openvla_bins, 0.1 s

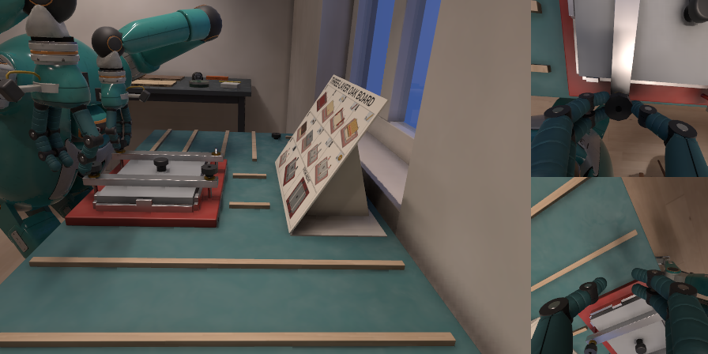R -301 -24 563, -4 93 35, -92 -17 35, 32, tips 0 -25 145, 12 24 146, -12 24 146. L -370 -89 916, -4 93 36, 7 36 -93, 25, tips 0 21 145, 12 -20 146, -12 -20 146. Base. Camera 1178, 4 -93 -36

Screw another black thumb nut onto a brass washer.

128 128 128 128 128 128 65 128 128 128 128 128 128 128 128 128 128 129 128 126 168 142 19 128 128 128 128 128 128 128 128 128 128 128 128
